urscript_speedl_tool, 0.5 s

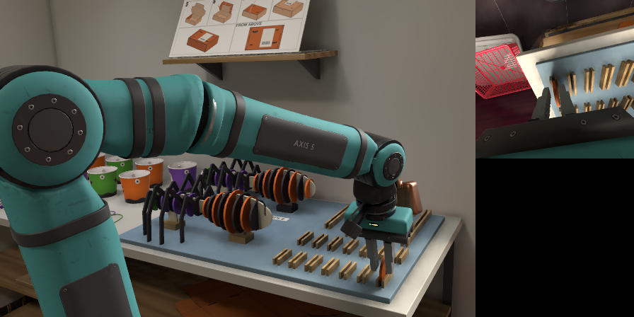R 248 420 878, 14 97 22, -85 0 53, 18. Camera 475, -1 22 97, 100 6 0

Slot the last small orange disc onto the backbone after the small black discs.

speedl(in_tool([0.001, 0.000, 0.001, 0.00, 0.00, 0.00]), a=5)
rq_move(245)
